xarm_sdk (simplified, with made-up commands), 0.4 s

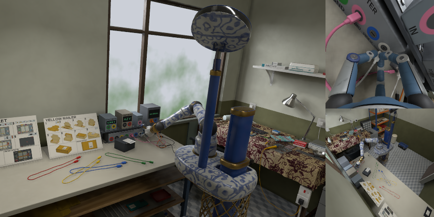R 745 19 42, 83 6 -55, 26 -92 29, 5, tips 0 -14 146, 5 3 142, -9 8 145. Base. Camera -876 1146 818, 75 -61 -26, -61 -79 9
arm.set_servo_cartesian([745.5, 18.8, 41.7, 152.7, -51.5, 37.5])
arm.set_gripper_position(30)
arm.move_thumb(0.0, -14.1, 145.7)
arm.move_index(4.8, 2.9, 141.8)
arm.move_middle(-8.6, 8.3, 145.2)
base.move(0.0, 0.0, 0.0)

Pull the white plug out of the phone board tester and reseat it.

arm.set_servo_cartesian([748.9, 19.2, 43.2, 151.1, -54.1, 38.0])
arm.set_gripper_position(0)
arm.move_thumb(0.0, -6.1, 141.7)
arm.move_index(3.6, 3.1, 141.5)
arm.move_middle(-0.6, -3.7, 138.2)
base.move(0.0, -0.1, 0.0)
